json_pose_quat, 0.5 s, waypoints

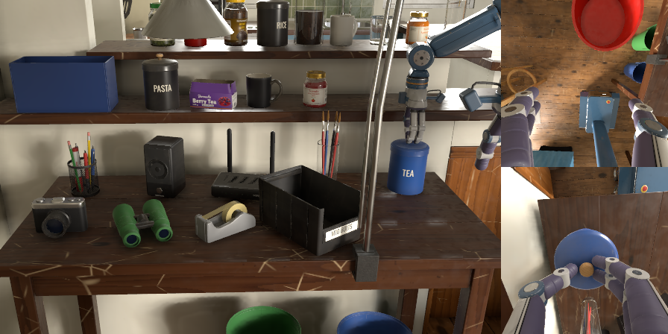R 521 -553 165, 0 0 -100, 0 100 0, 21, tips 0 -19 146, 12 19 147, -12 19 147. L 661 225 360, 0 0 -100, 0 -100 0, 126, tips 0 75 145, 12 -74 147, -12 -74 147. Camera 1039 875 642, -3 -93 -37, -100 3 0
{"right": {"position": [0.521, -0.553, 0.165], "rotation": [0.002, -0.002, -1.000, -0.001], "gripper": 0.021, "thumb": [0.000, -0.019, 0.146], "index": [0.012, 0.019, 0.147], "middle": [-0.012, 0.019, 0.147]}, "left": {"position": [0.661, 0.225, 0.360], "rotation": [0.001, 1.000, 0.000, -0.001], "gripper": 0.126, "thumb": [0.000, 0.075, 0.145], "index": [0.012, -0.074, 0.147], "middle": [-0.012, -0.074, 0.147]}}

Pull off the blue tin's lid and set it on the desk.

{"right": {"position": [0.521, -0.553, 0.164], "gripper": 0.000, "thumb": [0.000, -0.003, 0.141], "index": [0.012, 0.007, 0.143], "middle": [-0.012, 0.007, 0.143]}}
